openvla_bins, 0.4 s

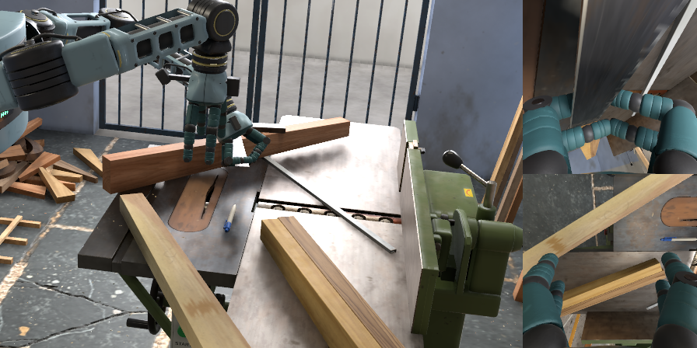R -98 -56 1527, -8 92 39, 11 -38 92, 112, tips 19 -66 131, 19 66 131, -19 66 131, -19 -66 131. L -17 -15 1988, 47 88 2, 85 -46 25, 0, tips 19 4 107, 19 -5 108, -19 -4 106, -19 5 107. Camera 818, 8 -92 -39

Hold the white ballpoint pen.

128 128 128 128 128 128 255 128 128 128 128 128 128 128 128 128 128 128 128 126 127 126 121 128 126 18 128 144 137 128 108 144 128 108 142 128 149 144
